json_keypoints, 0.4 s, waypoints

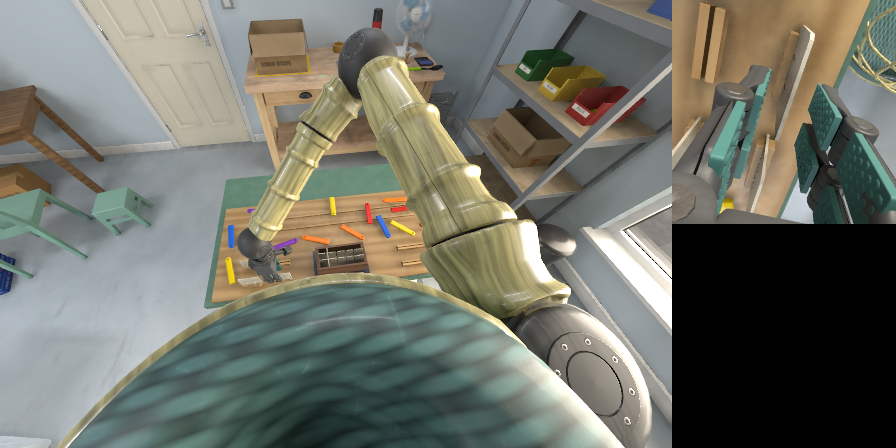R 455 117 91, 0 0 -100, -99 12 0, 30. Base. Head -15 57. Camera 118 -19 848, 53 -14 -83, -26 -97 0
{"arm": {"points": [454.5, 116.6, 210.5, 479.9, 113.9, 90.6, 430.3, 119.7, 90.4]}, "base": [0.0, 0.0, 0.000], "head": [-0.264, 0.987]}

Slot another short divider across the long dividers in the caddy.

{"arm": {"points": [454.5, 116.5, 210.5, 465.0, 115.6, 90.6, 445.2, 117.9, 90.5]}}
